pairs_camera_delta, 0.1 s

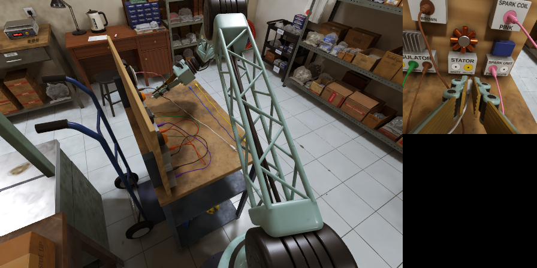R -261 -237 1107, -81 56 17, -34 -68 65, 10. Camera 1585, 0 -69 -73

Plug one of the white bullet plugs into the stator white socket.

position x=-17 y=+32 z=-10 rotation rx=+0.0 ry=-4.8 rz=-4.4 grip=-10
